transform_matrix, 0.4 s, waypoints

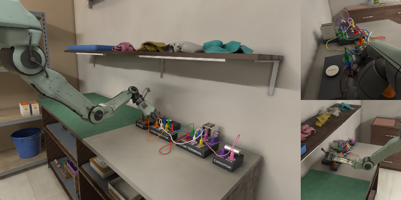R 779 -19 50, 58 -28 -77, -43 -90 1, 6, tips 22 38 129, 24 74 131, 8 53 89, -13 48 80. Base. Camera -25 -810 468, 65 72 -25, 75 -66 3
matrix: 0.694 -0.433 0.575 0.779 -0.328 -0.902 -0.283 -0.019 0.641 0.008 -0.768 0.050; gripper: 0.006; thumb: 0.022 0.038 0.129; index: 0.024 0.074 0.131; middle: 0.008 0.053 0.089; ring: -0.013 0.048 0.080
base: 0.000 0.000 0.000

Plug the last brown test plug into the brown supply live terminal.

matrix: 0.693 -0.433 0.576 0.782 -0.328 -0.901 -0.283 -0.019 0.642 0.008 -0.767 0.073; gripper: 0.005; thumb: 0.022 0.039 0.128; index: 0.023 0.074 0.131; middle: 0.008 0.052 0.089
